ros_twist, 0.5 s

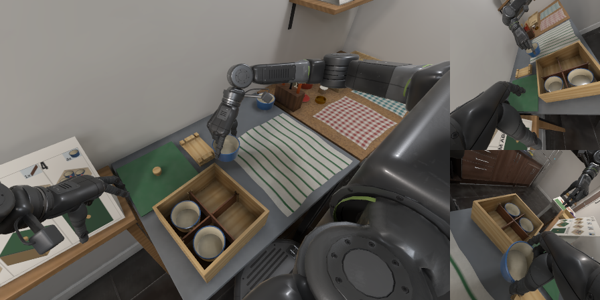R 433 12 158, 0 0 -100, -28 96 0, 62, tips 15 -5 125, 15 100 125, 6 45 63, -10 42 56, -22 42 51. L 398 398 242, 0 -1 -100, -42 91 -1, 96, tips 15 12 123, 24 -105 125, 6 -107 125, -10 -40 66, -22 -39 60. Base. Camera 60 329 692, 50 -42 -75, -66 -75 -2

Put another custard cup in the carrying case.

right_twist: {linear: {x: -0.073, y: 0.136, z: -0.004}, angular: {x: 0.00, y: 0.00, z: 0.69}}
right_gripper: {position: 0.047}
right_thumb: {thumb_x: 0.000, thumb_y: 0.000, thumb_z: 0.000}
right_index: {index_x: 0.000, index_y: 0.000, index_z: 0.000}
right_middle: {middle_x: 0.000, middle_y: 0.000, middle_z: 0.000}
right_ring: {ring_x: 0.000, ring_y: 0.000, ring_z: 0.000}
right_little: {little_x: 0.000, little_y: 0.000, little_z: 0.000}
left_twist: {linear: {x: 0.000, y: 0.000, z: 0.000}, angular: {x: 0.00, y: 0.00, z: 0.00}}
left_gripper: {position: 0.096}
left_thumb: {thumb_x: 0.000, thumb_y: 0.000, thumb_z: 0.000}
left_index: {index_x: 0.000, index_y: 0.000, index_z: 0.000}
left_middle: {middle_x: 0.000, middle_y: 0.000, middle_z: 0.000}
left_ring: {ring_x: 0.000, ring_y: 0.000, ring_z: 0.000}
left_little: {little_x: 0.000, little_y: 0.000, little_z: 0.000}
cmd_vel: {linear: {x: 0.000, y: 0.000}, angular: {z: 0.000}}
